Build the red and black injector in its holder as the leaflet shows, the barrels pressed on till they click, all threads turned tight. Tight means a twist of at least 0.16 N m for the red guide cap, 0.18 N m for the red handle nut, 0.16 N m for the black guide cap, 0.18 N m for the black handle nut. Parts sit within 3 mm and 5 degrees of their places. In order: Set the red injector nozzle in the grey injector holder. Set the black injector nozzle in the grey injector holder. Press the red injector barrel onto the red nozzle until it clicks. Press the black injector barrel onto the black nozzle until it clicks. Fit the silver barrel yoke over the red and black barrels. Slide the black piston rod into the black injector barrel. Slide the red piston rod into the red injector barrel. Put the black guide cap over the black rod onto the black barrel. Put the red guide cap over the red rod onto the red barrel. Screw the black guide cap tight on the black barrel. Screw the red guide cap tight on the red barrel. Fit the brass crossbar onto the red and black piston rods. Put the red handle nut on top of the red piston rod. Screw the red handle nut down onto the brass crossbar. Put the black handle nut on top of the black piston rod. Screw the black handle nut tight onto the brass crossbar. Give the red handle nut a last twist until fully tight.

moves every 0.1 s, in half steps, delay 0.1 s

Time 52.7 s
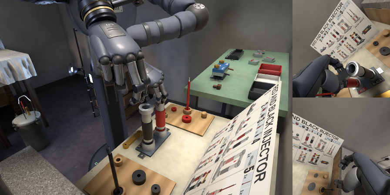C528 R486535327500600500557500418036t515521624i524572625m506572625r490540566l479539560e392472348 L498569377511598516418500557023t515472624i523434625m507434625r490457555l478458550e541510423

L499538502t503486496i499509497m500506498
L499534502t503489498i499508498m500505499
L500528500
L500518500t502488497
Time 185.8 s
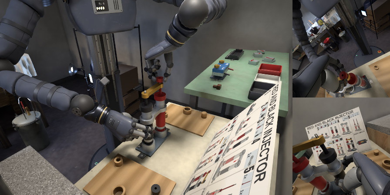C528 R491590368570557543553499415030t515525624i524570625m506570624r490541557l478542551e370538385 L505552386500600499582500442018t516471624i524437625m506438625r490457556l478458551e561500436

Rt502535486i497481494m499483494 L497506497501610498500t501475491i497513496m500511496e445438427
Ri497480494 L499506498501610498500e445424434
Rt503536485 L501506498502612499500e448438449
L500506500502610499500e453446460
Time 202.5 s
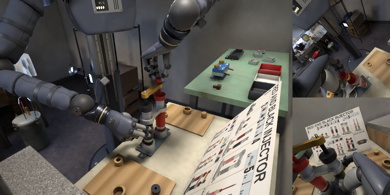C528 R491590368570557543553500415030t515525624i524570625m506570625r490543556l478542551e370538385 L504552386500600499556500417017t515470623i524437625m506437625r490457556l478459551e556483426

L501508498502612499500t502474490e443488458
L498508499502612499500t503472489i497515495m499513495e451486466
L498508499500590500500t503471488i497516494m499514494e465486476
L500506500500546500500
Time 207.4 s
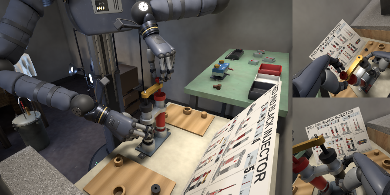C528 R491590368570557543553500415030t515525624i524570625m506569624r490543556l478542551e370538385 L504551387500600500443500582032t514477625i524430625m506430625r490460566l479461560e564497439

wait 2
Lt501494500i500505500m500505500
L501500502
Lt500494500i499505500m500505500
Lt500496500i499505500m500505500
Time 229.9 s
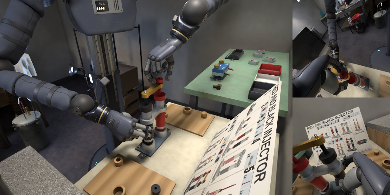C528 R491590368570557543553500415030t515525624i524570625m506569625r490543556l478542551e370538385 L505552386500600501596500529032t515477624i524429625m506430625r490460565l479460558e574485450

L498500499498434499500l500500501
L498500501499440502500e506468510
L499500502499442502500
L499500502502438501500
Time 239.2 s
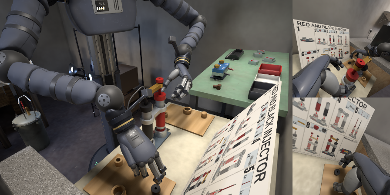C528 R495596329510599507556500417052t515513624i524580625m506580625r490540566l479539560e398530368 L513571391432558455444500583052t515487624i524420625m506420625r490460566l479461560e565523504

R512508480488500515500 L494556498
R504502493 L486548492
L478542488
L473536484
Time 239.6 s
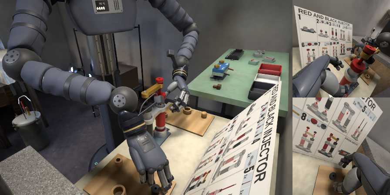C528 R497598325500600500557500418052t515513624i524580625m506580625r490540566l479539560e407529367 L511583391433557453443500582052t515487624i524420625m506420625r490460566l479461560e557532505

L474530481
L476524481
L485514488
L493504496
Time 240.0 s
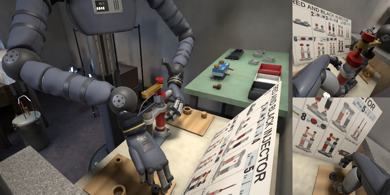C528 R497598325500600500557500418052t515513624i524580625m506580625r490540566l479539560e407529367 L506589387433557453443500582052t515487624i524420625m506420625r490460566l479461560e551539502

hold
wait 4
L499500502
hold
hold
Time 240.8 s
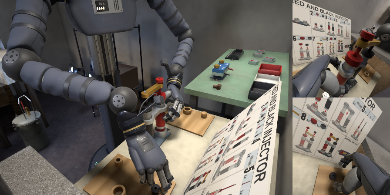C528 R497598325500600500557500418052t515513624i524580625m506580625r490540566l479539560e407529367 L505590387433557453443500582052t515487624i524420625m506420625r490460566l479461560e550540501

R500518500t500502500i500498500m500499500
R500534500t500505500i500495500m500496500
R499540502t500505500
R499536502t500505500i500495500m500496500
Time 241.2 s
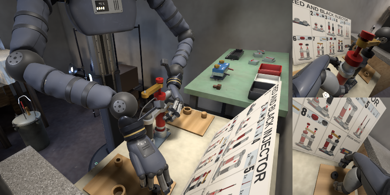C528 R497602325500600500557500418049t515515624i524578625m506578625r490540566l479539560e408531368 L505589387433557453443500582052t515487624i524420625m506420625r490460566l479461560e550540501

R498530499t500504500m500496500
R500524500t499500500i499500500m500500501
Rt501510498i499495499m500496499r500500499l500500499
R500504500t500502500i500499500m500498500r499500500l500501500
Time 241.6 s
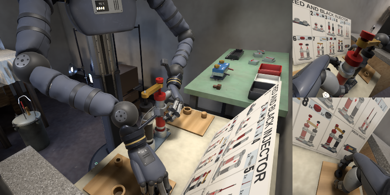C528 R496609325500600500557500418039t515519624i524573625m506574625r490540566l479539560e411533371 L505589387433557453443500582052t515487624i524420625m506420625r490460566l479461560e550540501

Rt501511498i500494499m500494498r500500499l500500499
Rt500498501i500501501m500501501r500500501l500500501
R499500502502500501500t499500501i500498501m500498501
R500500500t499500501i500497500m501495501
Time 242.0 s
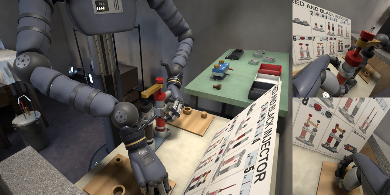C528 R496609325500600500557500418030t516526624i523570625m506571625r490540566l479539559e411533371 L505590387433557453443500582052t515487624i524420625m506420625r490460566l479461560e550540501

Rt500503500i500494500m500496500
Rt500504500i500495500m500495500
Rt500504500i500496500m500496500
Rt500501500i500499500m501500500r500500499
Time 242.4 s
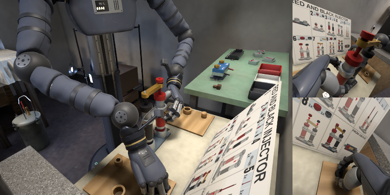C528 R497609325500600501557500418023t515527624i524565626m506565625r490540567l478539560e411533371 L505590387433557453443500582052t515487624i524420625m506420625r490460566l479461560e550540501

Rt501505499i500497499m500499499r500500498l500500499
Rt501511497i499495498m500497498r500500497l501500497
R500496500t501514496i499493498m499495498r500500497
R500476500r500500497l501501497
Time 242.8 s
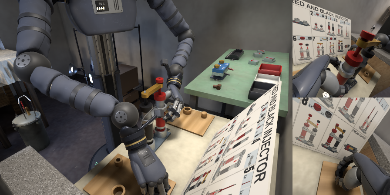C528 R497609325500600501557501418021t515529624i524565625m506565625r490540564l479539558e411533371 L505590387433557453443500582052t515487624i524420625m506420625r490460566l479461560e550540501

R499452502500498500500i499491498m500494499r500500497e480482480
R501436504500488500500t502510498i499492498m500495499r500500497l500500498e472472472
R506428510500476500500t502508498i499493498m500497499r500500497l500500498e473468470
R510440517500458500500t502509498l500500498e475464470
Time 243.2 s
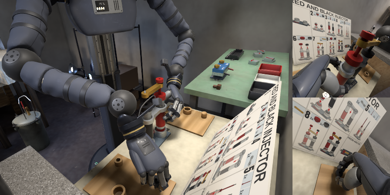C528 R497598326500600500562500421020t515529624i524564625m506564625r490540561l479540555e407529367 L505590387433557453443500582052t515487624i524420625m506420625r490460566l479461560e551540501

R514458525500442500500r500501497l500501498
R516466527500436500500t501511497m500496499l500501498
R516466527502434501500t502513497i498492498l500501498
R517466527502432501500t502513496m500495498r500501499l500501498
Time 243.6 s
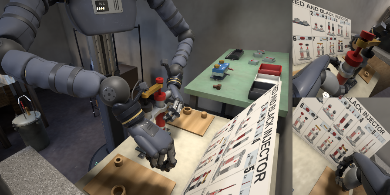C528 R500589331499600500589500455020t515529624i524564625m506564625r490541558l478541552e403521361 L505589387433557453443500582052t515487624i524420625m506420625r490460566l479461560e550540501

R516466525500434500500
R516468527501434498500r500501499
R517468529502434499500i499491497r499501499
R517466527502434501500
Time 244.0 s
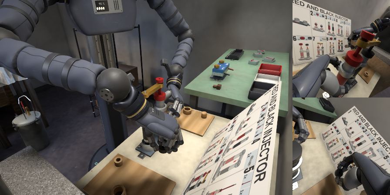C528 R503581337500600500600500504020t515529624i523565626m506563625r490542556l478542551e405515357 L505590387433557453443500582052t515487624i524420625m506420625r490460566l479461560e550540501

R516466527500434500500t501510498i499492498m500497499r500501499
R515466529500434500500t501512497i499492498
R513468528500432500500t501509498i499494498m500498499
R511468528500432500500i499493498
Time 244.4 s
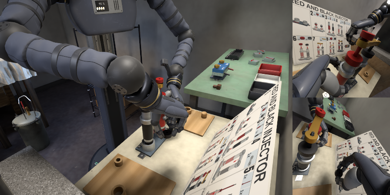C528 R507574343499600500586500552020t515529624i524564625m506563625r490543556l478542551e415512357 L505590387433557453443500582052t515487624i524420625m506420625r490460566l479461560e550540501

R507466527500434500500
R503468528500434500500t501511497m500497499e559470505
R500468529500434500500t501513497i498492498m500496499
R499468529500436500500
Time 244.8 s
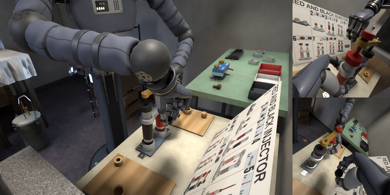C528 R508568349500600500555500584020t515529624i524564625m506564625r490543556l478542551e428508358 L505590387433557453443500582052t515487624i524420625m506420625r490460566l479461560e550540501

R496468530499436502500i499491498
R492468529499434502500i499491497
R490466528500434500500
R488468530500434500500
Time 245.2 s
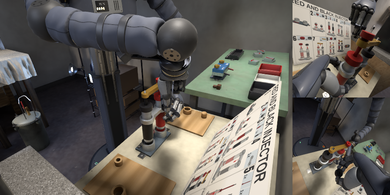C528 R507560355500600500508500600020t514529624i524564626m506564625r490543556l478542551e439502361 L505590387433557453443500582052t515487624i524420625m506420625r490460566l479461560e551540501

R486468529499434502500e528472510
R486468529499434502500e526464505
R488466528500436500500e525454500
R488468530500436500500e521452499
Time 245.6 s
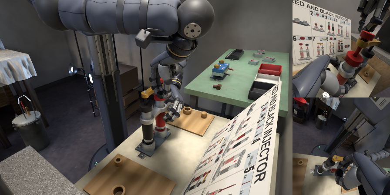C528 R504552362500600499452501588020t514529624i524564625m506564625r490543556l478542551e445496363 L505590387433557453443500582052t515487624i524420625m506420625r490460566l479461560e550540501

R488468530500434500500e518450501
R486468529501434502500t502512497
R486468529501436502500t503513496
R486470527500438500500
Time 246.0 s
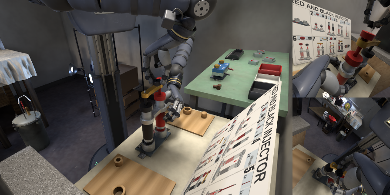C528 R502545369500600500416500554020t514529624i524564625m506563625r490543556l478542551e448486363 L505590387433557453443500582052t515487624i524420625m506420625r490460566l479461560e550540501

R489476526500444500500e502468501
R491500518500460500500e506480502 Le503498497
R495520509500478500500e503500503 L498500499
R499520504t501510497m500497499
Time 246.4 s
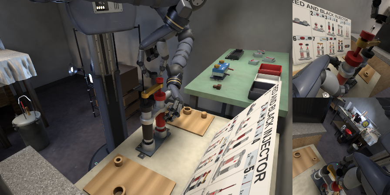C528 R499542373501600499402501521020t515530624i524565625m506563625r490543556l478542551e449481363 L505589387433557453443500582052t515487624i524420625m506420625r490460566l479461560e550539501

Rt501508498i499493498m500498499
hold
R498498499500500500500
R496498499
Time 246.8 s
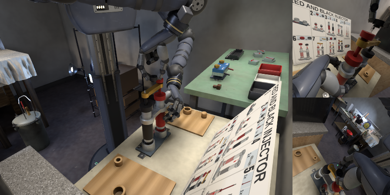C528 R499545374500600500402500518020t515529624i524564625m506564625r490543556l478542551e450482363 L505590387433557453443500582052t515487624i524420625m506420625r490460566l479461560e550539501

R482502489e482488489
R468506479e474478481 Le502500501
R466512479e474488481
R473518484e479504486
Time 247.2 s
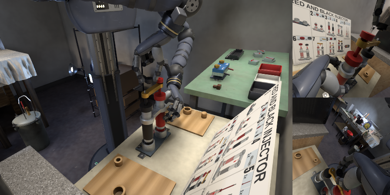C528 R495546371500600500402500518020t515529624i524564625m506564625r490543556l478542551e447480361 L505590387433557453443500582052t515487624i524420625m506420625r490460566l479461560e550539501

R486516490
R496518499
R499518502
R500514500
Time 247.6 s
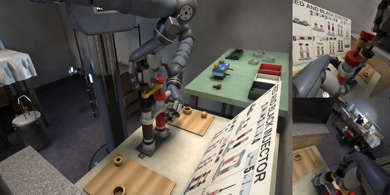C528 R492550369500600500402500518020t515529624i524564625m506564625r490543556l478542551e443481359 L505589387433557453443500582052t515487624i524420625m506420625r490460566l479461560e551539501

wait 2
R500500500t501510497
hold
Rt502512497i498492498m500497499r500500501 Lt500495500i500504500m500504500
R500502500t503521493i498487496m500492497l501500501 L500498500t500487500i500512500m500512500
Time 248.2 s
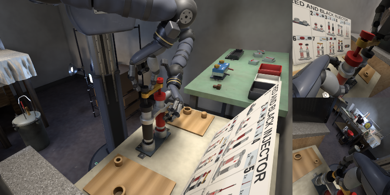C528 R492551369500600500402500518020t515529624i524564625m506564625r490543556l478542551e444482359 L505589387433557453443500582052t515487624i524420625m506420625r490460566l479461560e551539501

R502506499500508500500t504528490i497483495m500489496 L501498502i500512500
R501504496500546500500t504528489i497483494 Lt500497500i499502500m500501500
R501504498500588500500t505531487i497481493m499488495r499500499e470518488 L500502500t501485496i499507498m500506497r500500498l500500498
R499504496500608500500t506534485i497480492m499487494l500500499 Lt503470490i498515495m500514494r500500497
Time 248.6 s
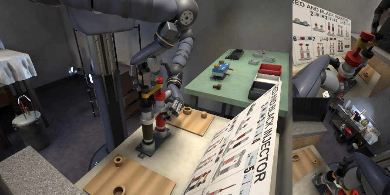C528 R492551369500600500403500525018t514530624i523564625m506563624r490543557l479542551e443484359 L505589387433557453443501582034t515477624i524429626m506428626r490460566l479461560e551539501

R497504495501610498500t506536483i497478491m499486493e441518472 Lt504463484i498521493m500519492l501500497
R497504497501610498500t506534484i497479492m500487494 Lt503464485m499518493r500500497
R497504497500612500500t506533486i498480493m500488495e409514469 Lt503463484i497521493m499520493r500500497l501500498
R497504497500612500500t506531487i499481493 Lr500500497l500500498
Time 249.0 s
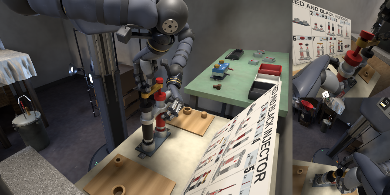C528 R492551369500600499458501591017t513531624i522564625m506562624r490543556l478542551e431487354 L505589387433557453443500582030t516474624i524430625m506429624r490460563l479461557e550539501

R497504497501612498500t506529488i499482493m500489496e397502476 Li497521494r500500497l500500498
R496504499501612498500t506526490i498483494m500491497 L502504501
R496504499501610498500t506524491i497485495m500492497e399486489 L502506501r500499497l500499498
R496504499501596498500t506522492m500492497e423472494
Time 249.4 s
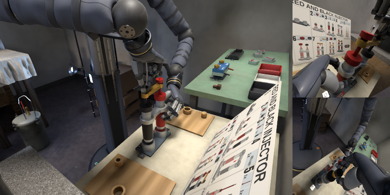C528 R492551368500600499540501592018t513531624i525564625m506563625r490543556l478542551e409488349 L505589387433557453443501582030t516474624i524430625m506429624r491460560l479461554e550539501

R498504499500584500500t506521493i497486495m500493497e445456496
R498504499500578500500t505520493 L502506501t503465486i498520494m499518494r499499498l500499498
R498504499500568500500
R498504501502560501500t505523492i497485495
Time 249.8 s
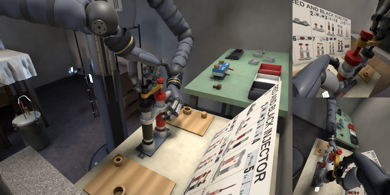C528 R492551368499600499588501547018t514530624i524564625m506563624r490543556l478542551e397479348 L505590387433557453443501582030t516474624i524430625m506429624r490459557l479459552e550539501

R498504501502558501500t505527489i497483494m499491496e485498500 Lt502467487i497518494m500517494r500498499l500499500e499500502
R498504501500560500500t506531487i496481493m499489496 Lt501470489i497517495m500515495l500499500
R499504502500566500500 Lt501471489i497516495
R500504500500572500500t507532486i497480492m500489495 L499506502t501469489i498517495
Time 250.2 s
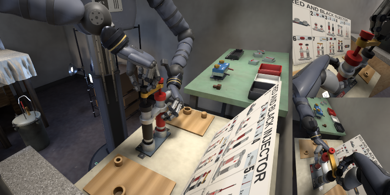C528 R491551369499600500600501510018t514530624i524564625m506562624r490543556l478542551e394478348 L505590387433557453443501582030t516474624i524430625m506429624r490457556l478458551e550539501

R500504500498578499500 Lt501467487i498518494m499517494
R501504502498592499500t505531487i498481493m500490496 Lt502466486i498519494m499518494
R501504502500604500500t505530487m500491496e573550507
R504504501500610500500t505528489m500492497 Lt502464485i497520494m500519493
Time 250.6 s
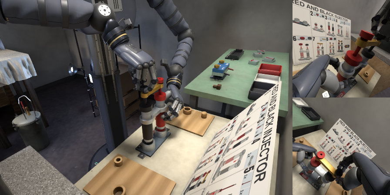C528 R491552369500600500589500455017t515530624i524564625m506562624r490543556l478542551e398488349 L505590387433557453443501582030t516475624i524430625m506429624r490457556l478458551e550539501

R504504501499598502500t505527489i497483494e593542517
R501504502499556502500t505526490
R499504502m500492497
R498504501500504500500t505525490 L500506500502500501500
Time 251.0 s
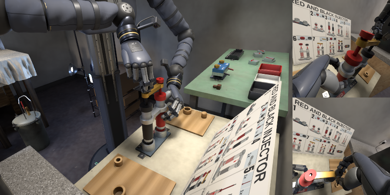C528 R492552369500600500535500406018t515530624i524564625m506562624r490543556l478542551e413496351 L506590387433557453443501582030t516474624i524430625m507430624r490457556l478458551e550539501

Ri498484494 L500506500t501465486i497519494m499518494
Rt505525491m499493497
R502502501t503517495i498489497m499495498
R500498500t501504499i499497499m500499499
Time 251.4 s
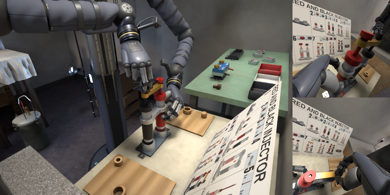C528 R491552369501600500533500406018t515530624i524564625m507562624r490543556l478542551e414496351 L505590387433557453443501582030t516475624i524430625m506430625r490457556l478458551e550539501

R500494500499486502500t500499500i499501500m501501500
R501494498500444500500t500498500i500502500m501502500e450468486
R501496498500406500500t500497500i500503500m500503500
R497498497500392500500t500495500i500505500m500505500r500500501l500500501
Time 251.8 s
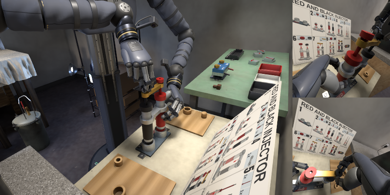C528 R492551370500600500543500410022t515528624i524566625m507564625r490543556l478542551e409493350 L505590387433557453443500582030t516475624i524430625m506430625r490457556l478458551e550539501

R497500497502394501500m500505500r500500503l500499504e425452494
R501500498502408499500i500502500r500499503l501497504e454442496
R502498499501420498500r500498506l500499504
R502498499501428498500r500499504l500500502
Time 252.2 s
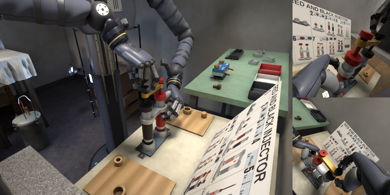C528 R491551369498600500594501466032t515524624i524571626m507569625r490542558l478541553e394482348 L505589387433557453443501582030t516474624i524430625m506430625r490457556l478458551e550539501

R501498496502434499500i500499500r500500504l501500502
R501498496501440498500r500500502l501500502 Lt501466487m499517494
R503500497500442500500r500500502e517492498 Le498502499
R502502499500440500500r500500502l500500502
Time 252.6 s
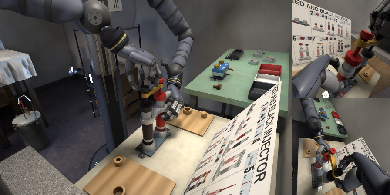C528 R491551369499600500598501518033t515523624i524571626m507570625r490541563l478540557e395474348 L505589387433557453443501582030t516474624i524430625m506430625r490457556l478458551e550539501

R502500499500432500500
R502500501502426501500r500499501
R502500501502416501500r500499501e553532502
R502502499500402500500l501499501
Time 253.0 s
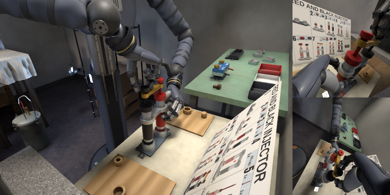C528 R491551368499600500574501567032t515523624i524570626m507570625r490541565l478540559e400481348 L505589387433557453443501582030t516475624i524430625m506430625r490457556l478458551e550539501

R504500499500392500500e594516511
R504500501500390500500
R504500501498390499500e601500523 Lt500465486
R502502501498390499500
